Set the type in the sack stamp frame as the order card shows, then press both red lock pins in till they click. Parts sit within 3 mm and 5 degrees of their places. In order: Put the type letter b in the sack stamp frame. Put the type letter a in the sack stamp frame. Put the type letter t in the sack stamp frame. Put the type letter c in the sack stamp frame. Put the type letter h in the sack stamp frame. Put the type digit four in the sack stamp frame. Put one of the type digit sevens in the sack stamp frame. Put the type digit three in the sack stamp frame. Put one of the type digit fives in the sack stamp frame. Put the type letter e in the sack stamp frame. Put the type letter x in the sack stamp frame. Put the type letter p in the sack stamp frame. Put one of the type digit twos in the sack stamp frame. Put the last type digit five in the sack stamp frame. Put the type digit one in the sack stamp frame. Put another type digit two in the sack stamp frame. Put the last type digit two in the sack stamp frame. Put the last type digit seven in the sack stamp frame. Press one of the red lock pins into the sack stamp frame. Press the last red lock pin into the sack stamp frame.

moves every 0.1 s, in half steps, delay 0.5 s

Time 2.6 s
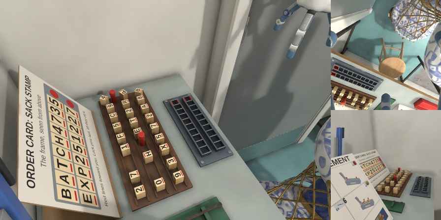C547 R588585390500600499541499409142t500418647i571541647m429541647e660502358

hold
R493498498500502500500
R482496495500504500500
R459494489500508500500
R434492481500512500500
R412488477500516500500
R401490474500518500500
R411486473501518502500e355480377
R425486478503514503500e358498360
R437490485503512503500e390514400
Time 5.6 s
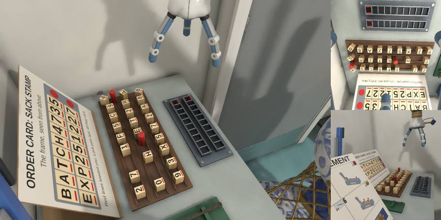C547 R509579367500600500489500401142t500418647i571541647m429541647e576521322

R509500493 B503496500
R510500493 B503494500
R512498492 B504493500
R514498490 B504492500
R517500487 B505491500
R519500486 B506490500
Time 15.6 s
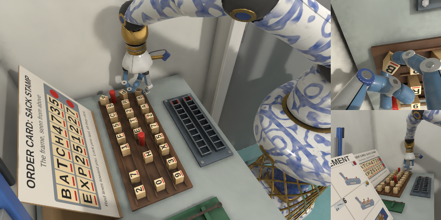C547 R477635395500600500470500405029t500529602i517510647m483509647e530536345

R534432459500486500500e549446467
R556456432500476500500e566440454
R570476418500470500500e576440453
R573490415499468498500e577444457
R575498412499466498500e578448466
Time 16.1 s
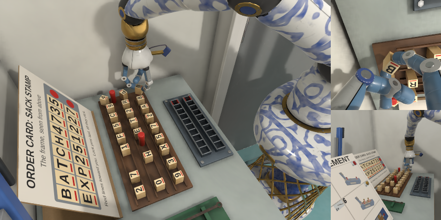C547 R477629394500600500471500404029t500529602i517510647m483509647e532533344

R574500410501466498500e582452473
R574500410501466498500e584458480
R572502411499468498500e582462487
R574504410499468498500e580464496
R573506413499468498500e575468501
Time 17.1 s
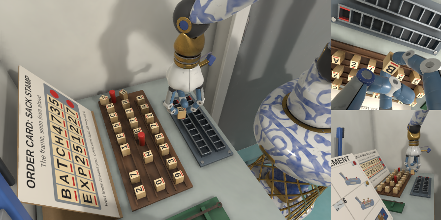C547 R511618355499600501521501402029t500529602i517510647m483509647e572506330

hold
hold
hold
R505502496500498500500
R509506495
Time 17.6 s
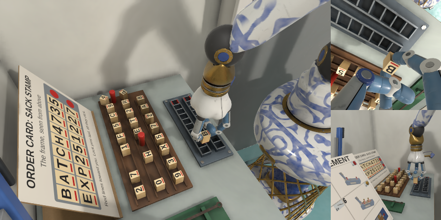C547 R524624341499600501539501408029t500529602i517510647m483509647e581503330

R507514496
R503522497
R500526500
R500522500
R500518500
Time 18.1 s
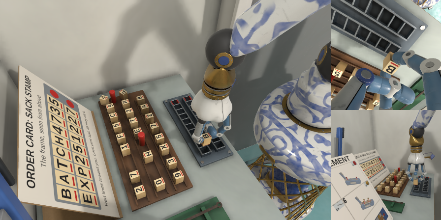C547 R525625340499600501540501408029t500529602i517510647m483509647e581503329

R501514502
R500514500
R500514500
R500514500
R500512500
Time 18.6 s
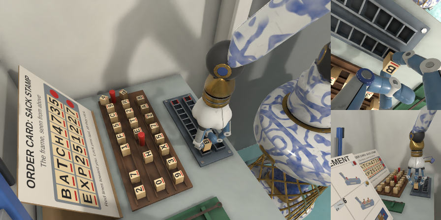C547 R525630340499600501540501408029t500529602i517510647m483509647e577505327

hold
R500502500
hold
hold
Ri504502500m496502500
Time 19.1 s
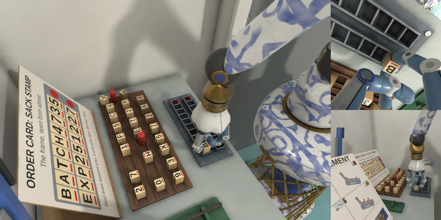C547 R526634340499600501540501408029t500529602i517510647m483509647e574507326

Ri507504500m493504500
Ri508505500m491505500
Ri505503500m495503500
Ri500499500m500501500
Ri497498500m503499500
hold
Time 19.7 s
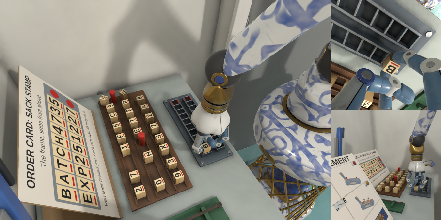C547 R526635340499600501540501408031t500529602i519511647m482510647e573507326

hold
hold
hold
hold
R500488500
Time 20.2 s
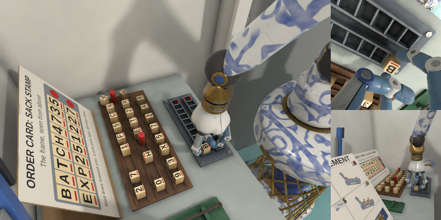C547 R526635340499600501540501408038t500529602i522513647m477513647e573507326

R499474502e522490504
R490456509e528486511
R475444522e521486517
R453452540e494496514
R433466558500502500500e460510507
R421482566e436522502
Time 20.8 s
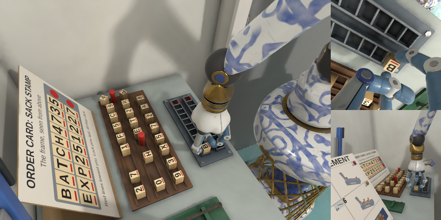C547 R525633340499600501540501408036t500529602i521512647m478513647e574507326

R420492569502502499500e426530502
R420498569e423536507
R418500569500502500500e425538515
R418502569e425542521
R422506568e428544525
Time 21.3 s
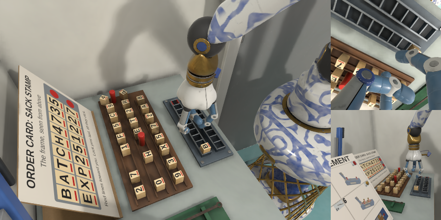C547 R514622349499600500539500408036t500529602i521512647m478513647e574505330

R430512561501502502500e432544525
R440516552
R459520532
R480520516
R493514504
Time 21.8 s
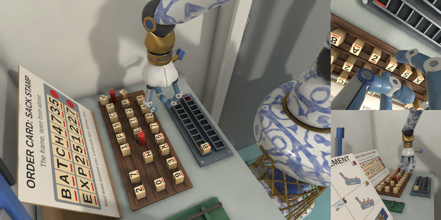C547 R492622366501600500538500408036t500529602i521512647m478513647e554515332

hold
hold
hold
hold
hold
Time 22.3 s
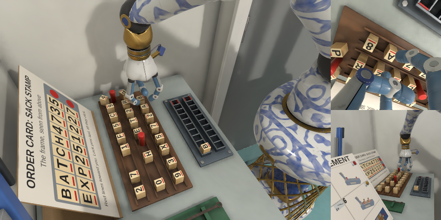C547 R481627376500600500537500407036t500529602i521512647m478513647e541524338

R502508501
R504518501
R502524501
R500524500
R500522500
R501518502
R500514500
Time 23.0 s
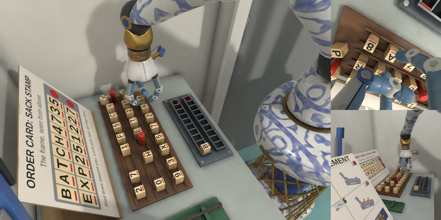C547 R481628376500600500537500407036t500529602i521512647m478513647e541524338

R500510500
hold
hold
hold
hold
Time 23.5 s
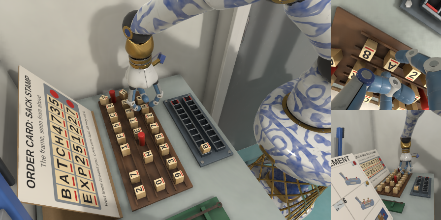C547 R481634376500600500537500407036t500529602i521512647m478513647e538527338

Ri495497500m505497500
hold
Ri496498500
hold
Ri497499499m503498499
Ri496499499m505498498
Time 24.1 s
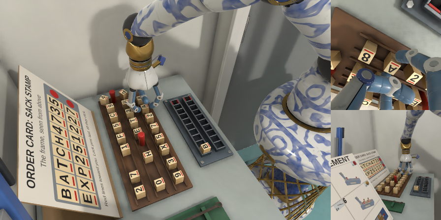C547 R481635376500600500537500407036t500529602i521512647m478513647e538527338

Ri495498498m506498497
Ri494498498m507499497
Ri493498497
Ri492499497m507500498
hold
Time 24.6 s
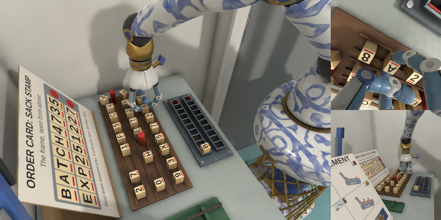C547 R481635376500600500537500407030t500529602i518510647m482510647e538527338

hold
R500488500
R502474499e509492493
R503450497
R509432493
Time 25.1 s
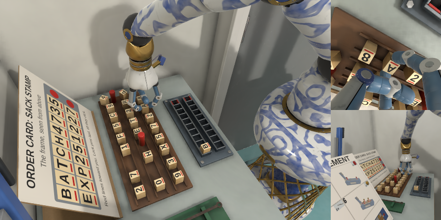C547 R481635376500600500537500407029t500529602i517509647m483509646e538527338

R533434476
R558450456499500498500
R576470439e575452470
R581486435501498498500e577458470
R583496435e576462476
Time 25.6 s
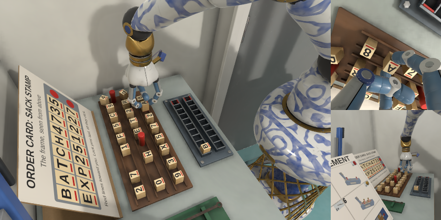C547 R482629376499600500537500407029t500529602i517509647m483509647e540525337

R583500435
R585504434501498496500
R581510435
R573520442e552482493
R561528451e533492491
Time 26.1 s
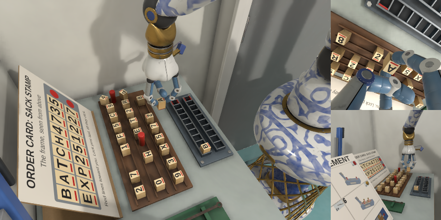C547 R497618365499600500538501407029t500529602i517509647m483509647e558512333

R537530471e511502488
R517526487
R505514496
hold
R500500500
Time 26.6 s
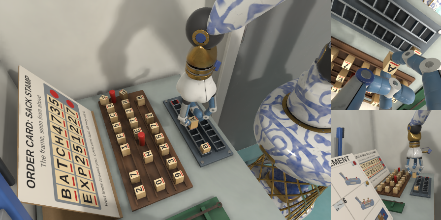C547 R518620349501600501539501408029t500529602i517509647m483509647e577504331

hold
R500502500
R500510500498502501500
R500518500499504502500
R500520500499504502500
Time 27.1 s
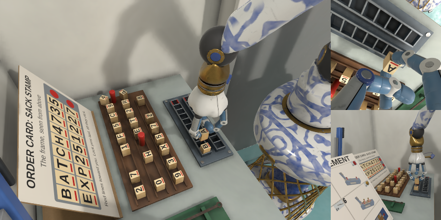C547 R524625345501600502539501408029t500529602i517509647m483509647e578504329

R501520502
R500518500
R500516500
R500514500
R498514501
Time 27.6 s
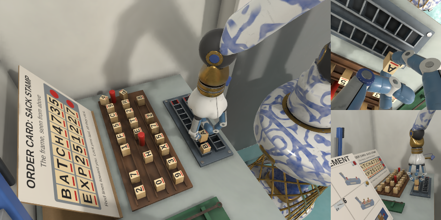C547 R523627345501600501538500407029t500529602i517509647m483509647e576505329

R500514500
R500512500
hold
hold
hold
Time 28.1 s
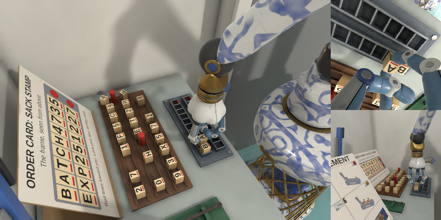C547 R523632345500600500537500407029t500529602i517509647m483509647e572507328

hold
Ri504502500m496502500
Ri507504500m493504500
Ri509505500m492505500
Ri505503500m495503500
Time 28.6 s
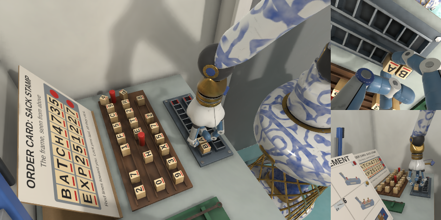C547 R523635345500600500537500407029t500529602i517509647m483509647e570508327

Ri500501500m500501500
Ri497499500m502499500
hold
Rm502499500
hold
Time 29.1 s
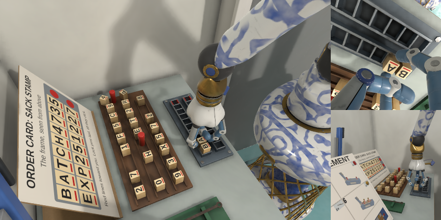C547 R523635345500600500537500407039t500529602i524513647m477513647e570508327

hold
R500486500
R498472501
R481452507e524488506
R459442516
R430454526
